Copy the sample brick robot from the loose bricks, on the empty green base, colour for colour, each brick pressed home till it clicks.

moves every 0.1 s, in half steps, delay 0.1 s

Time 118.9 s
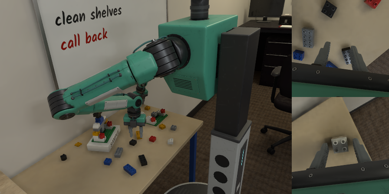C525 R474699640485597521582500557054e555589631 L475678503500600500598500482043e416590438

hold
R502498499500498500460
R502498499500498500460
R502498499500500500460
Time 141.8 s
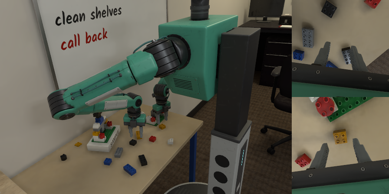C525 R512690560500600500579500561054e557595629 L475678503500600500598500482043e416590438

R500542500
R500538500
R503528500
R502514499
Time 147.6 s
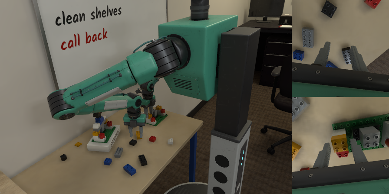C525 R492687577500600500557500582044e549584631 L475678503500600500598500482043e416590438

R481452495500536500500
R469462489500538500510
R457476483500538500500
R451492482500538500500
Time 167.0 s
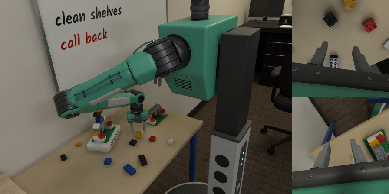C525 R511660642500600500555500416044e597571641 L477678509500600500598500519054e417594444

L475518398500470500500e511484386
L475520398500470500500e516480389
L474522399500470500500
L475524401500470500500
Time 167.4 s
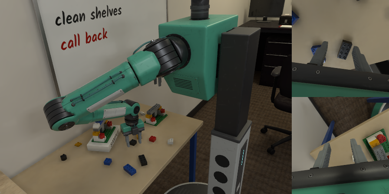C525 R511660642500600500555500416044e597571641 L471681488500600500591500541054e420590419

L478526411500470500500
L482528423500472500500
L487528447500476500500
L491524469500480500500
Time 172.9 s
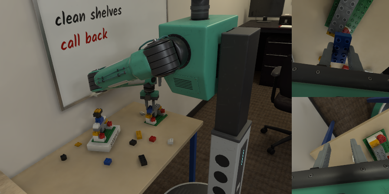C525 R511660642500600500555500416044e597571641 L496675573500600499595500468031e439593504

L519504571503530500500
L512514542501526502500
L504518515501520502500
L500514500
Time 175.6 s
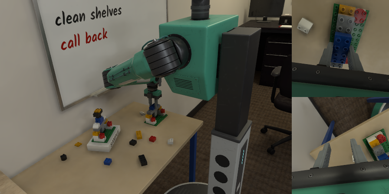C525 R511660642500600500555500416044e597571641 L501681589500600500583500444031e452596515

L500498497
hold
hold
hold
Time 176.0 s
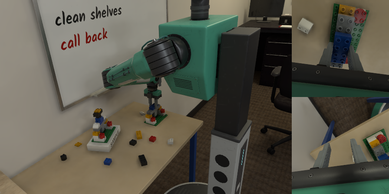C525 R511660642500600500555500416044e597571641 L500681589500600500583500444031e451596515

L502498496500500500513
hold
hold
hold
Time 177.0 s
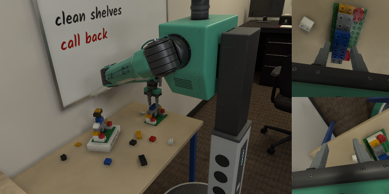C525 R511660642500600500555500416054e597571641 L500676588500600500583500444044e449592515

R456530446 L466456423500492500500
R445538434 L462472408500490500500e434480437
R439546426 L460484402500490500500
R437548424 L460492402499492498500
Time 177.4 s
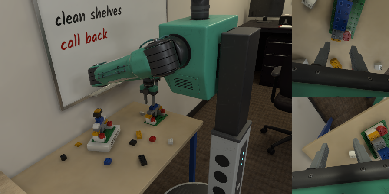C525 R502667631500600500555500416054e586576641 L494667573500600501586501449044e436587504

R437552424e417540480 L460496402499492498500
R439554426e418540475 L460500402500490500500
R445552434e425542471 L460502402498490501500
R455552444 L460506402497492500500
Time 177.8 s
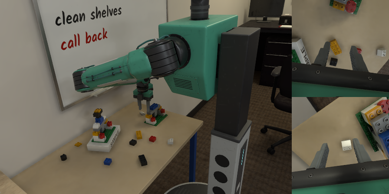C525 R488679616500600500555500416054e569585636 L485666552500600501589500455044e424586486

R469544463 L459506403500492500500
R483532478 L460506402500490500500e469486403
R494516489 L460508402498490501500
L462510404498492501500
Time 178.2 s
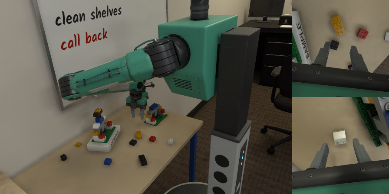C525 R480689607501600500555500416054e559593631 L475668528500600501593500462044e415583460

L462514403499492498500
L460516405500490500500
L462520408500490500500
L467524414500492500500e505486411
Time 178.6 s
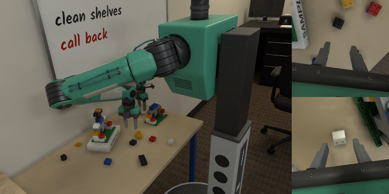C525 R480690607500600500555500416054e559593631 L467670510500600500595500468044e413582441

L473530435498494501500
L484530459498494501500
L494518482
hold
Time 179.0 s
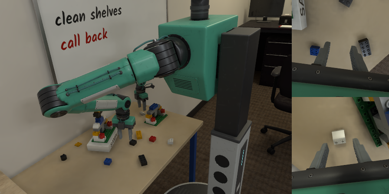C525 R480689607500600500555500416054e559593631 L461677496500600500596500473044e415581426

L502498499500500500500
L502498499
R502502499
R501518502
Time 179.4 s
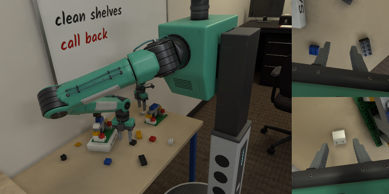C525 R480690607500600500555500416054e559593631 L461677495500600500596500474044e415581425

R501534502
R501542502
R501538502
R503528500
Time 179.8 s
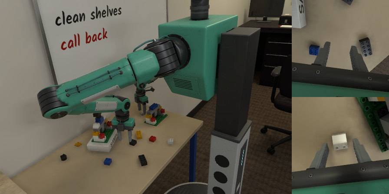C525 R480697608500600500555500416054e558596629 L460677495500600500596500474044e415581425

R502516499
R502506499
hold
hold
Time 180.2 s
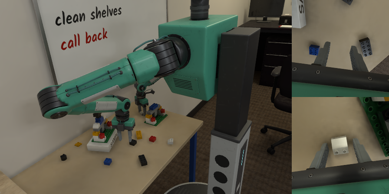C525 R480701607500600500555500416054e557598628 L461677495500600500596500474044e415581426

R503498500500500500460
R503498500500500500460
R502498499500500500460
R502498499500500500490
R502498499500500500490
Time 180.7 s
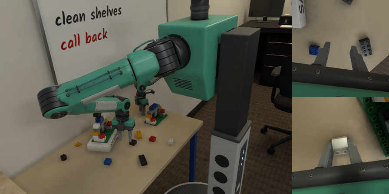C525 R480701607500600500555500416031e557598628 L461677495500600500596500474044e415581426

R501498502500500500490
hold
R502498499
hold
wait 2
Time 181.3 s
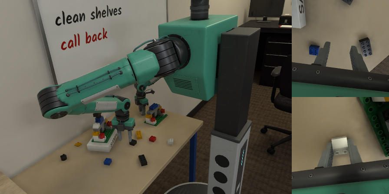C525 R480701608501600500555500416031e557598628 L461677495500600500596500474044e415581426

hold
hold
R503498500
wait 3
R504476499
R512450499501498502500
R528428497500490500500
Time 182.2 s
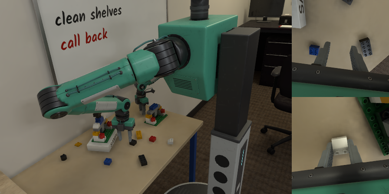C525 R481697608500600500555500416031e558598628 L460678495500600500596500474044e415581426

R547418492500482500500
R562414488500478500500
R573414487499478498500
R580418487499478498500e566446527
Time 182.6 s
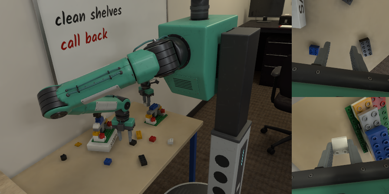C525 R491680606499600501565501424031e568588635 L461677495500600500596500474044e415581426

R580434487499476498500e567452522
R567480486499476498500e551478511
R550524490499478498500e528504501
R526538495500482500500e508512497
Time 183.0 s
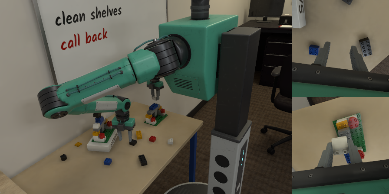C525 R506671603500600500577500437031e582579640 L461677495500600500596500474044e415581426

R509530498500486500500
R502516499500492500500
hold
hold
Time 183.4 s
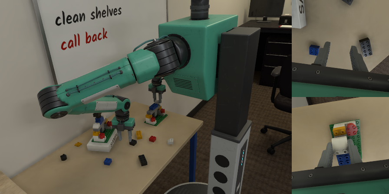C525 R508677603500600500583500444031e583581639 L460677495500600500596500474044e415581426

hold
R498504491500498500500
R493510485
R495510486
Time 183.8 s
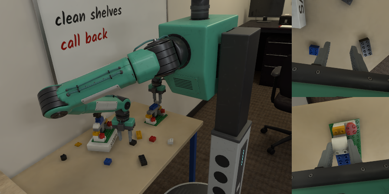C525 R508677602500600500583500444031e582582639 L461677495500600500596500474044e415581426

R498506494
R502504499
R503504500
R502508499
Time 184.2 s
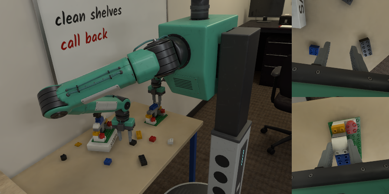C525 R507679601500600500583500444031e581583638 L461677495500600500596500474044e415581426

R502512499
R502514499
R502514499
hold
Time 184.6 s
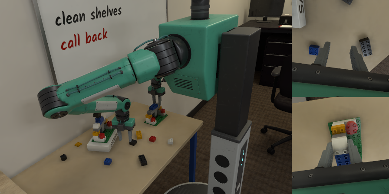C525 R507680601500600500583500444031e580584638 L461677495500600500596500474044e415581426

hold
R503506500
R503500500
hold
hold
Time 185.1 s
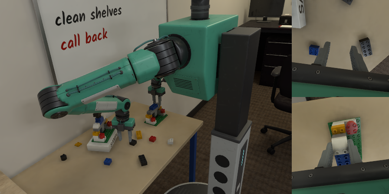C525 R507680601500600500583500444031e580584638 L461678495500600500596500474044e415581426

hold
hold
R502500499500500500513
hold
hold
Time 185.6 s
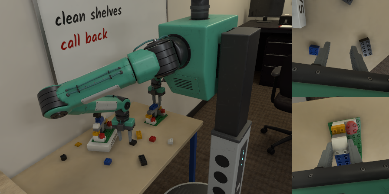C525 R507680601500600500583500444041e580584638 L461677495500600500596500474044e415581426

hold
hold
hold
R502476499 L515500503500514500510
R508452497 L529502508500530500500
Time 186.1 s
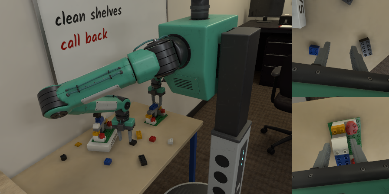C525 R507680601500600500583500444044e580584638 L461677495500600500596500473044e415581426

R529438488500496500500 L543504513500536500500
R554438479500492500500 L553504517500536500500
R577456469500492500500 L561504521500536500500
R595478460500492500500e564482501 L564504521500536500500
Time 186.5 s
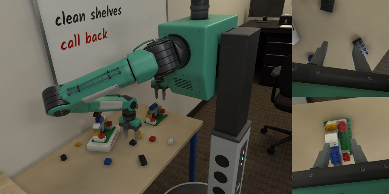C525 R517666597500600500585500448044e591577640 L472679500500600500584500445054e415585437

R602496455500492500500 L563506520500536500500e505520572
R600506456500490500500 L561506521501534502500e507518575
R600514456499490498500 L561506521500534500500
R598518458499492498500 L563508520500536500500
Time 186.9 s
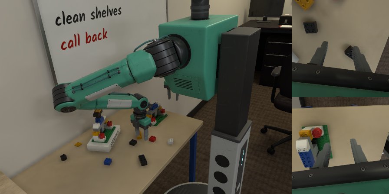C525 R536667588499600500589501453044e602575639 L484680504500600500569500427054e416588449

R594526458500492500500 L562508518500536500500
R588532461500492500500 L562508518500534500500
R563536470500492500500 L560508520500534500500
R538538481 L560510520500536500500
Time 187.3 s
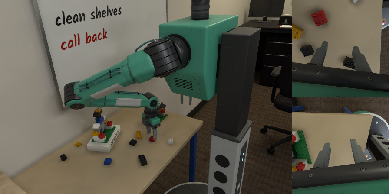C525 R556673580500600500591500459044e616577636 L497682508500600500547500412054e420594465

R516524491499498498500 L560512520500536500500
L560512520500536500500
R500498497 L560514520500534500500e537512572
L559516518502534499500
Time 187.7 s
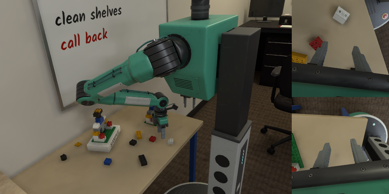C525 R559678579500600500592500460044e617579635 L510685513500600500521500402054e427598481

L553518517502536499500
L545518513500534500500
L530518507500528500500
L517516502500522500500
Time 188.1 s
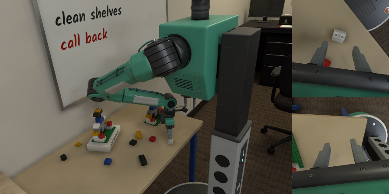C525 R559677579500600500592500460044e617579635 L521689517500600500496500400054e436601494

L506510501500512500500
hold
L500500497
hold
hold
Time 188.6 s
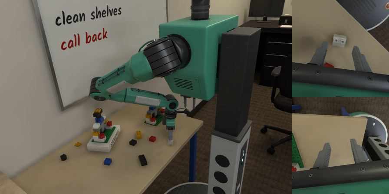C525 R559677579500600500592500460044e617579635 L522691517500600500488500401054e439601497

hold
hold
R498498497
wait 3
L497516500500502500500
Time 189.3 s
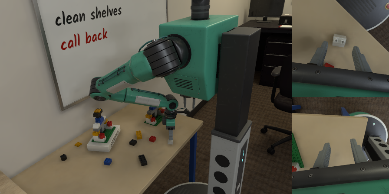C525 R559677579500600500592500460044e617579635 L522691517500600500488500401054e438601497

L497534502500504500500
L497542502e505528481
L497538502e505538466
L499528498e504530472
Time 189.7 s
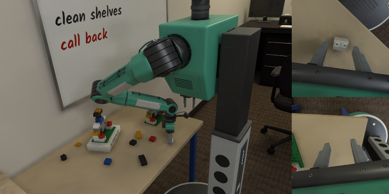C525 R559677579500600500592500460044e617579635 L522698518500600499486499401054e440605495

L499516496
hold
hold
L502498499502500499460
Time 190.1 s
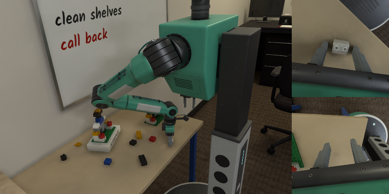C525 R559677579500600500592500460044e617579635 L522701518500600500486500401054e441609492

L500498497502500499460
L500500497500500500460
L500500497500500500490
L502500499500500500490
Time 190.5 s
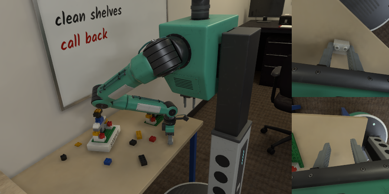C525 R559677579500600500592500460044e617579635 L522701518500600500486500401031e440609492

L500500497500500500490
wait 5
L498480501
L494460509500498500500
L484450532500484500500
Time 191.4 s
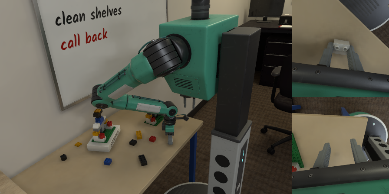C525 R559677579500600500592500460044e617579635 L522700518500600500486500401031e440608492

L473450553500470500500
L465454567500462500500
L461458575501460502500
L463462576501462502500
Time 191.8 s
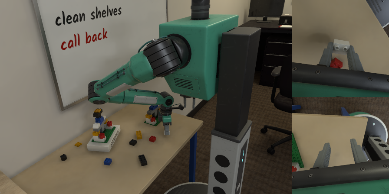C525 R559677579500600500592500460044e617579635 L516689529500600500506500400031e436603492

L462462579500462500500e494478515
L461464580502462499500e497478515
L461466580502462499500
L458468580501462502500
